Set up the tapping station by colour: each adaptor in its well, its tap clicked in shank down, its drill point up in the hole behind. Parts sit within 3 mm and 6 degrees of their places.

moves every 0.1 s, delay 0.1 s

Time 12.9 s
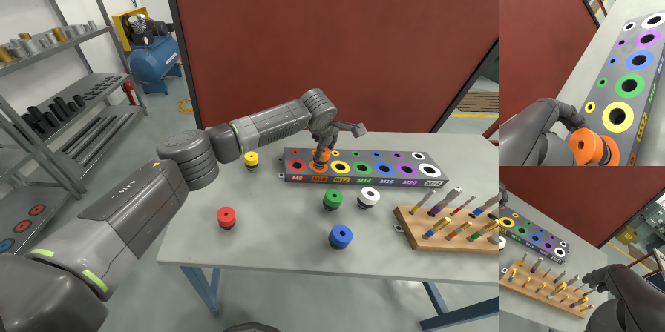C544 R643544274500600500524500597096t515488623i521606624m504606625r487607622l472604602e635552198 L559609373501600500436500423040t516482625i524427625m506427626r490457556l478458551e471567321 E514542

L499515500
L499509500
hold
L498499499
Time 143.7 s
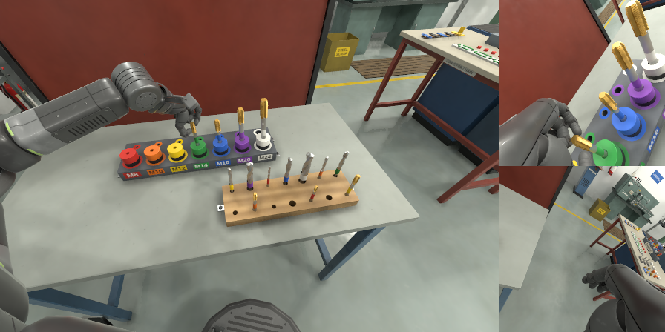C549 R640543283500600500518500598096t515488623i521606624m504606625r487607622l472604602e637551207 L458596371501600506467506406012t518472606i517434608m507457573r490460563l479461559e387560298 E511546

L501486500r500500502
L506476498500501500500e502489504
L513470495
L528475490500502500500
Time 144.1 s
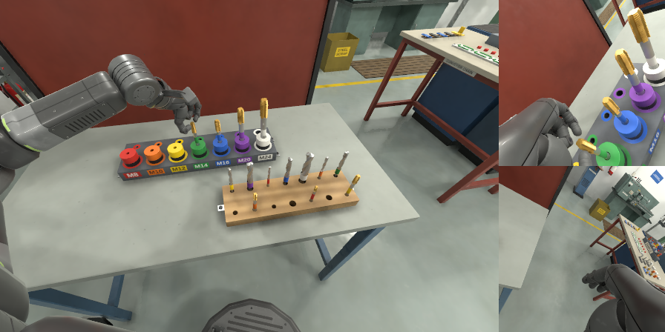C549 R640543283500600500518500598096t515488623i521606624m504606625r487607622l472604602e637551207 L460590371502600506467506406012t518472606i517434608m507457575r490460565l479461559e389557299 E511546

L542486485500503500500
L553498481500504500500
L557503480500505500500
L560506480500505500500e535501525
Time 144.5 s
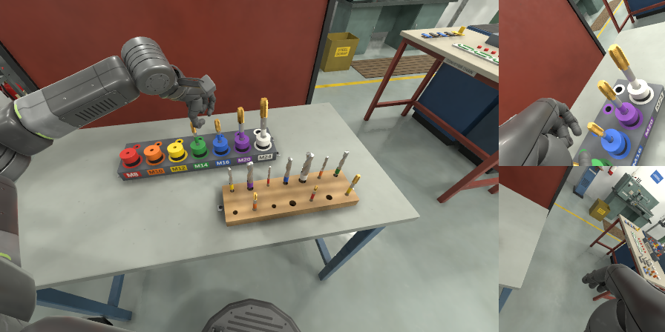C549 R640543283500600500518500598096t515488623i521606624m504606625r487607622l472604602e637551207 L476585365502600506463506407012t518472606i517434608m507457575r490460565l479461559e398557307 E511546

L561506479500505500500
L559505479500504500500
L559506478500505499500
L560506478499505499500
